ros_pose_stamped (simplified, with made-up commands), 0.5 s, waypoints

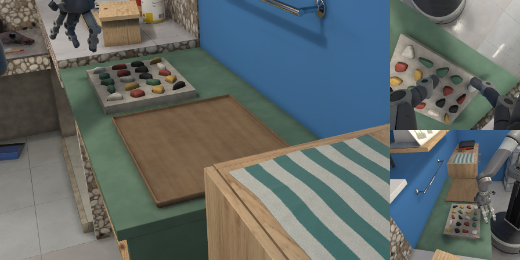R 590 59 173, 0 0 -100, 23 97 0, 62, tips 0 -44 176, 30 124 157, 0 42 178, -30 122 159. Base. Camera -622 -1006 628, 78 44 -45, 46 -88 -5
pose: {position: {x: 0.5896, y: 0.0594, z: 0.1725}, orientation: {x: -0.118, y: -0.993, z: 0.001, w: 0.001}}
gripper: {position: 0.0619}
thumb: {thumb_x: 0.0000, thumb_y: -0.0437, thumb_z: 0.1757}
index: {index_x: 0.0303, index_y: 0.1241, index_z: 0.1572}
middle: {middle_x: 0.0000, middle_y: 0.0415, middle_z: 0.1784}
ring: {ring_x: -0.0303, ring_y: 0.1221, ring_z: 0.1593}
base: {forward: 0.0000, left: 0.0000, turn_left: 0.000}

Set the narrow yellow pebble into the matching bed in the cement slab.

pose: {position: {x: 0.5166, y: 0.0348, z: 0.1725}, orientation: {x: -0.118, y: -0.993, z: 0.000, w: 0.000}}
gripper: {position: 0.0702}
thumb: {thumb_x: 0.0000, thumb_y: -0.0476, thumb_z: 0.1757}
index: {index_x: 0.0303, index_y: 0.1235, index_z: 0.1576}
middle: {middle_x: 0.0000, middle_y: 0.0460, middle_z: 0.1784}
ring: {ring_x: -0.0303, ring_y: 0.1256, ring_z: 0.1559}
base: {forward: 0.0002, left: 0.0000, turn_left: 0.001}
